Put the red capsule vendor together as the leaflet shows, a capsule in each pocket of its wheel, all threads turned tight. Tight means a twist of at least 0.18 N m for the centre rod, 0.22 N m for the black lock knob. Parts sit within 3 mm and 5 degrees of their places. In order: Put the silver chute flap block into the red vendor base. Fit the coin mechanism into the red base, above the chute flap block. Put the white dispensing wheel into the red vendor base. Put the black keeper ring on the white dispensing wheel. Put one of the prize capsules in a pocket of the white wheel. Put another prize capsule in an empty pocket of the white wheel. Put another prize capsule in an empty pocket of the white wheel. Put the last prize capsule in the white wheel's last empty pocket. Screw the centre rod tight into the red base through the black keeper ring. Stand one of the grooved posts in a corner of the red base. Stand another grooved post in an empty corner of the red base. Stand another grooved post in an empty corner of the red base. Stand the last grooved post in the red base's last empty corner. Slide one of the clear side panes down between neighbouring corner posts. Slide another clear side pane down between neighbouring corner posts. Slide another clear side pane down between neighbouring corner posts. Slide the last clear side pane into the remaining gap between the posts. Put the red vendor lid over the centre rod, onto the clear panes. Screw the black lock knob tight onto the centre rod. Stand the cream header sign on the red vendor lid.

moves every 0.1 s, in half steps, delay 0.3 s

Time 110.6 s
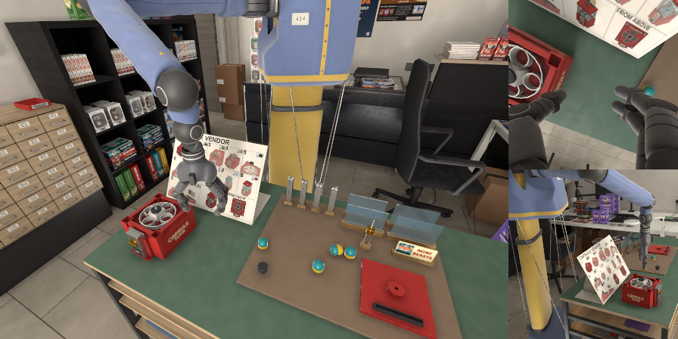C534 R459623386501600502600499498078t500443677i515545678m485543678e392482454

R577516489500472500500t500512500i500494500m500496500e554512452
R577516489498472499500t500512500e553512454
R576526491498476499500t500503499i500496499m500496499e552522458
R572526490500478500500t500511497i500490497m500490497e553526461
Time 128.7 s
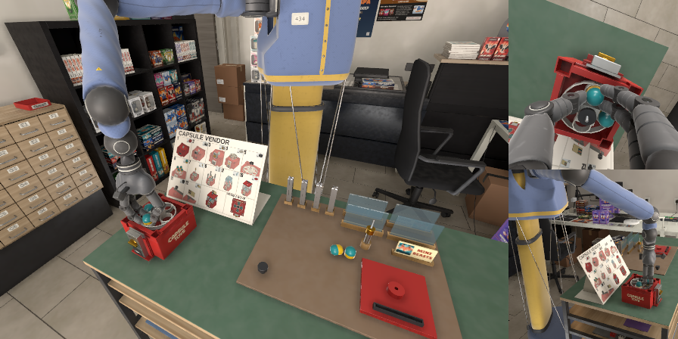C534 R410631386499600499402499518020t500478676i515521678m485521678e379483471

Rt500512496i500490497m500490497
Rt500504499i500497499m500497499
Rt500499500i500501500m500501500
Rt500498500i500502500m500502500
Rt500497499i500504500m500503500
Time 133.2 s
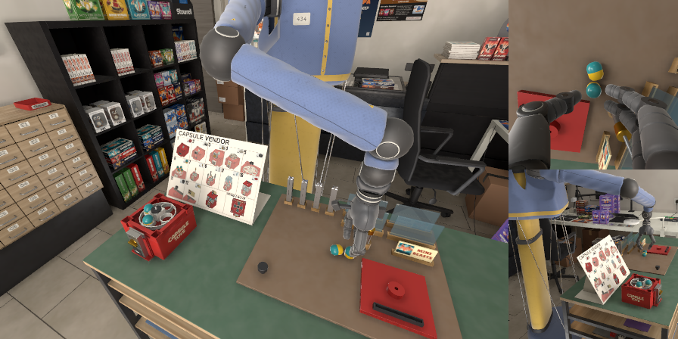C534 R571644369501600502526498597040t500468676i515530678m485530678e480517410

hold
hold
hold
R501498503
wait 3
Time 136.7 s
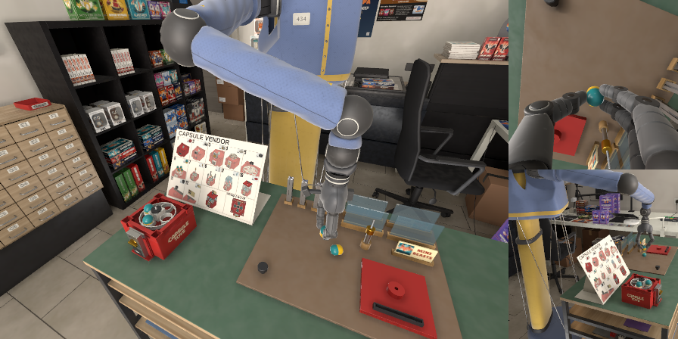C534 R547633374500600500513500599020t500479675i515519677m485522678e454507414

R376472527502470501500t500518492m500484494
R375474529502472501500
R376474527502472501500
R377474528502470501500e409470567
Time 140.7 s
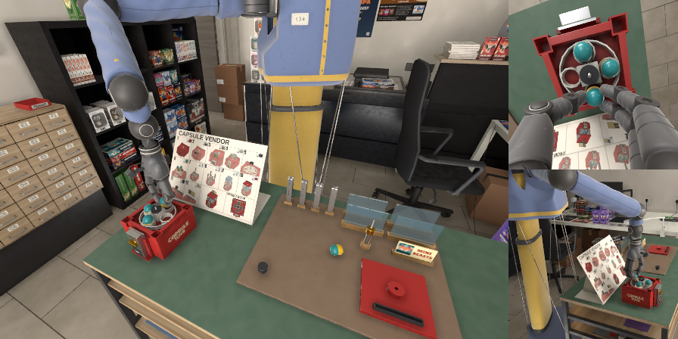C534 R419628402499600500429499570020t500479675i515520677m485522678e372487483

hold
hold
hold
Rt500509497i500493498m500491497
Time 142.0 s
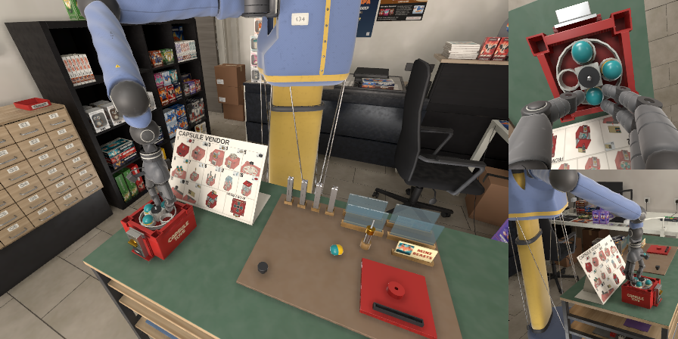C534 R419631402499600500429499570028t500474676i515524678m485525677e373488483

R516462498t500499500i500502500m500501501e501484496
R528458497501500498500t500498500
R546462492502502497500t500495500i500506500m500503500
R568466485502506494500
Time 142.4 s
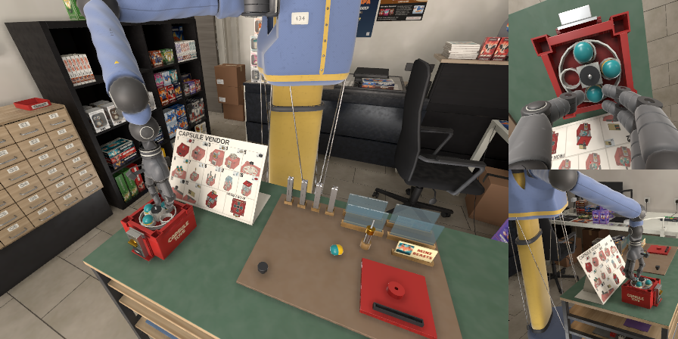C534 R419628402499600500429499571029t500474676i515524678m485527678e372487483

R586478483502510489500t500496500
R600488480503514485500
R605498479505518479500e524510461
R607502478507522476500
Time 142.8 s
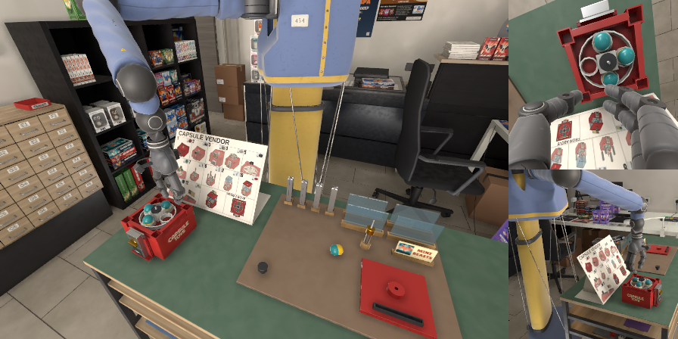C534 R431621400502600500431501573038t500470676i515529678m485530678e374484480

R605506479506524473500
R605512479507524471500
R604510478510526471500
R607510478510526471500e523538470
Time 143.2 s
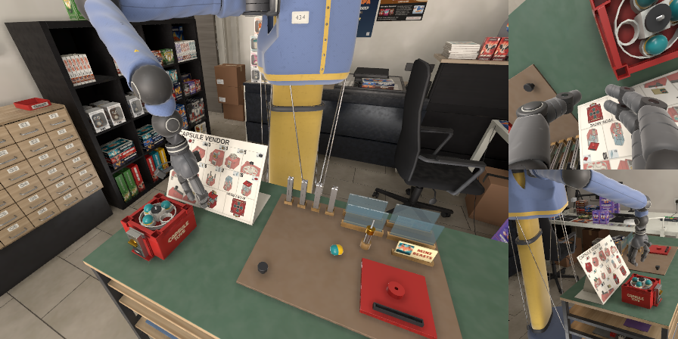C534 R454621394518598503443508582040t500468676i515530678m485530678e379486470

R607512478512524472500e525538471
R605510479513524470500e526548472
R605510479513524470500
R605514479515522471500
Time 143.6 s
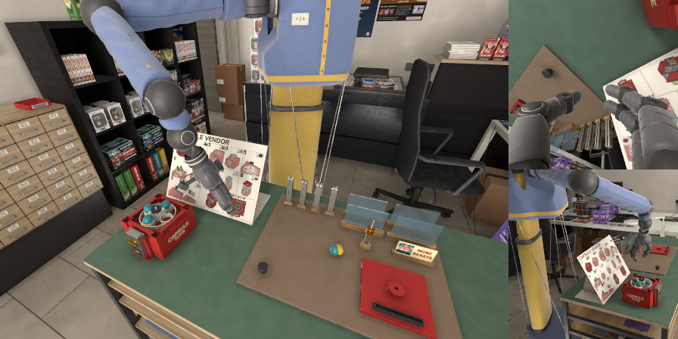C534 R478624389538592506462510592040t500468676i515530678m485530678e385494463

R607514478517522471500
R607514478519522472500
R605514479519520472500e541562475
R605514479519520472500
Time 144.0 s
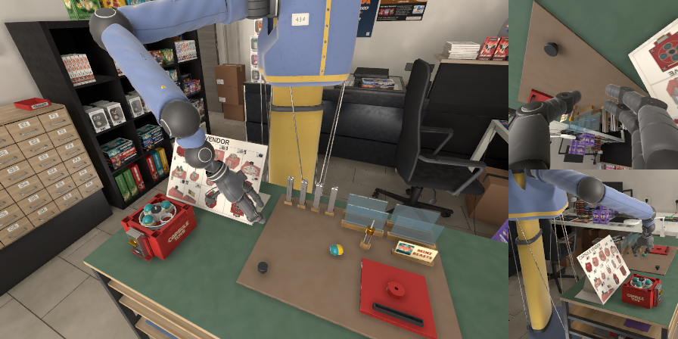C534 R502626384557581508480504598040t500468676i515530678m485530678e391504457

R604516478518520473500
R604520478520518475500
R604524478518514476500
R603530480515512481500
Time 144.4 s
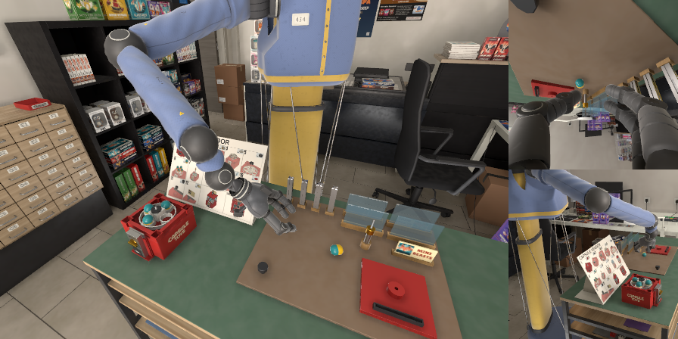C534 R525629379574567510494491599040t500468676i515530678m485530678e401518451

R592536482512510486500
R578540485507508490500
R558538489502506494500
R536534493
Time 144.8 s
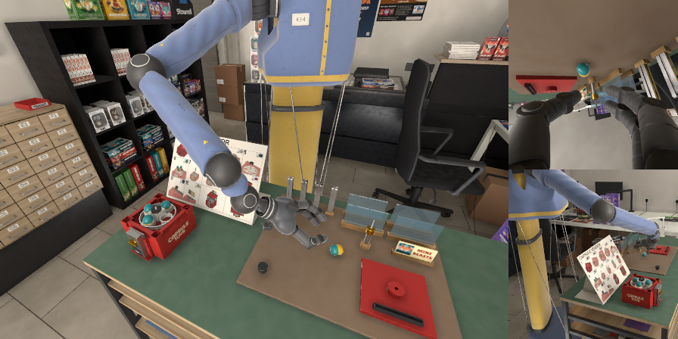C534 R548635374584553512501478597040t500468676i515530678m485530678e414534445

R518528498500502500500
R507520500
R504510501
R502502501
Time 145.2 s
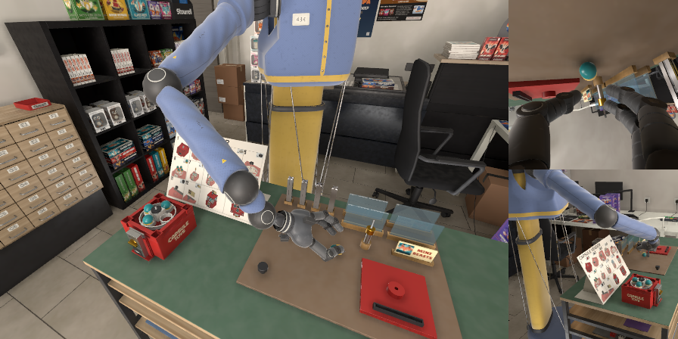C534 R559643371586549511502475597040t500468676i515530678m485530678e425544442

hold
hold
hold
hold
R501500503
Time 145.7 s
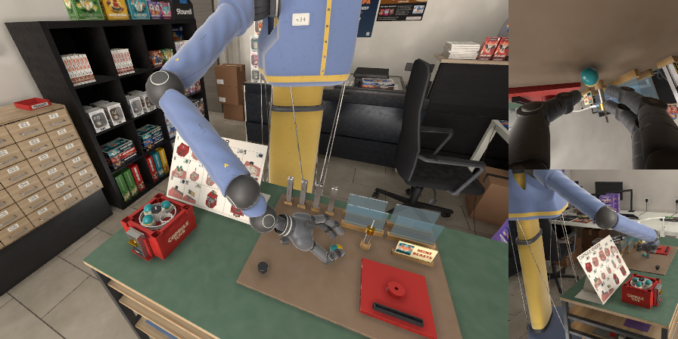C534 R559646371586549510503475597040t500468676i515530678m485530678e427546442

hold
R502498501
R502496501
hold
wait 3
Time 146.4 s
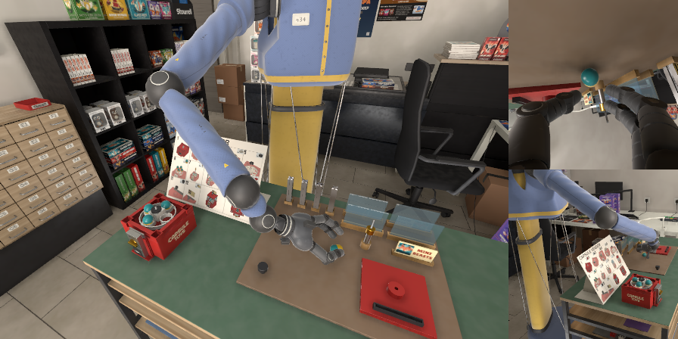C534 R559646371586549510503475597040t500468676i515530678m485530678e427546442

hold
R503514502
R504530501500502500500
R503532502
R501524503
R503514502
R502506501500500500500t500503500i500497500m500496500
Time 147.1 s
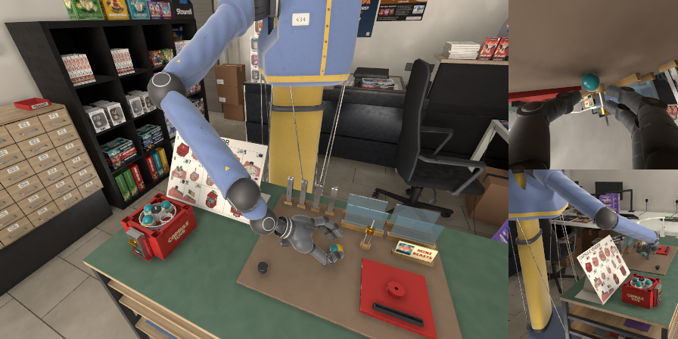C534 R560649371586549510503475597040t500468676i515530678m485530678e428547442

Rt500510500i500490500m500495500
Rm500495500
Rt500504500i500496500m500495500
Rt500499500i500501500m500495500
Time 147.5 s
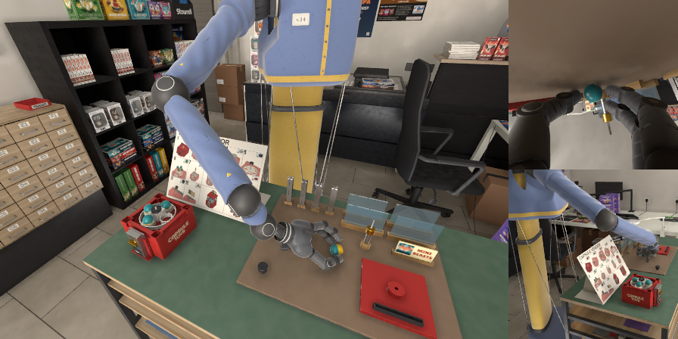C534 R560654371587549510503475597039t500469676i515530678m485530678e430549442

Rt500505499i500495499m500497499
Rt500517494i500487496m500490496
Rt500526489i500479492m500484493
R502494501i500478492m500485494
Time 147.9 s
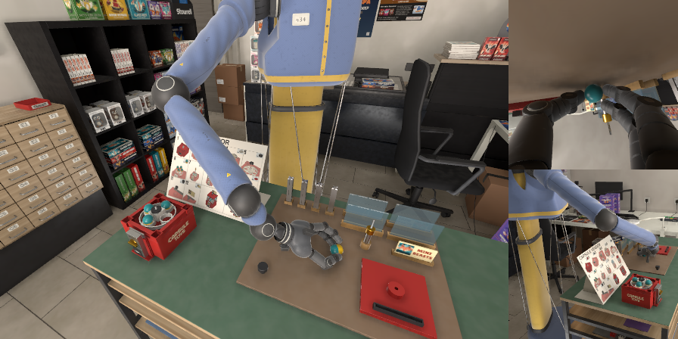C534 R559654371587549510503475597027t500474677i515525678m485523678e430549442

R494482501t500520492m500491497
R484470502501500503500t500516494i500479493m500493498e482476498
R466466504498500506500t500510497i500484495m500498500e469464499
R446466505497500512500
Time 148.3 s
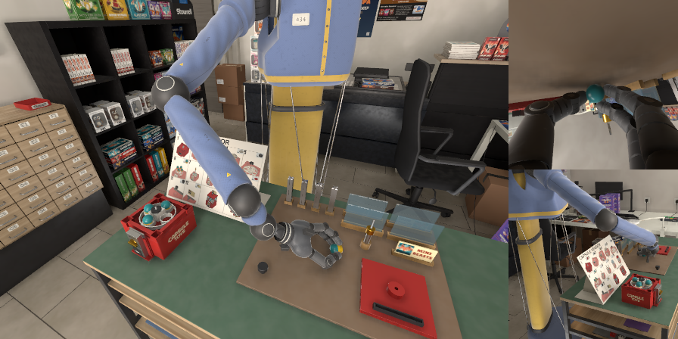C534 R560653371587549510503475597019t500480675i515525678m485517675e430549442

R429472505493498522500t500510497m500499500
R417478505492496530500
R411482503489496541500t500511496
R410488502488496547500t500512495m500498499
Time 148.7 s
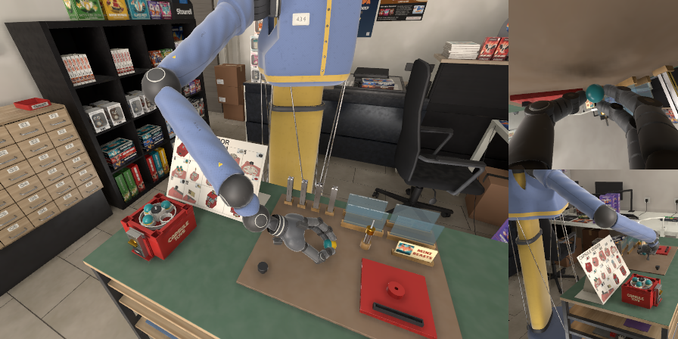C534 R552647371584553509505476597020t500479676i515525678m485517676e422542443

R408490504487494552500t500513495i500483494m500497499
R410490505488494554500t500512496i500483495m500498500
R410492505488494557500e505428472
R410496505488492557500e519436465
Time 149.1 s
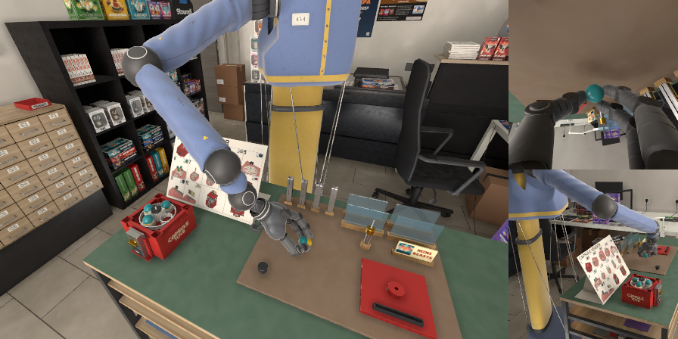C534 R532645372566575505509486599020t500479676i515525678m485517676e413527443

R411496503491492557500t500511496i500485495e531448461
R410496505493492558500t500510497i500486496m500499500e541454457
R410498505493492558500t500509497i500487496e545462458
R410500502494492556500m500500499e553474456
